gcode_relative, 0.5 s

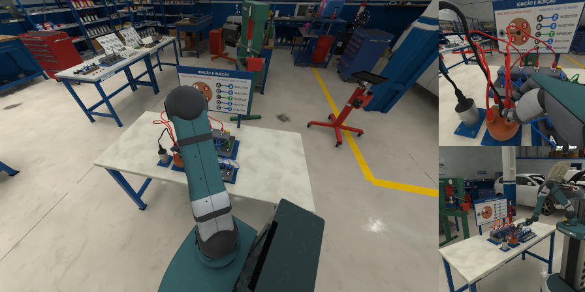R 493 -288 952, 67 13 -73, 18 -98 -1, 2, tips 16 35 124, 15 60 126, 7 45 63. Base. Head -57 46. Camera -16 105 1627, 38 -59 -71, -84 -54 0

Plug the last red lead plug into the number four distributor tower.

G91 G1 X0.0 Y0.0 Z0.0 A0.0 B0.0 C0.0 S0.4
M100 (thumb) -1.4 -0.8 -0.2
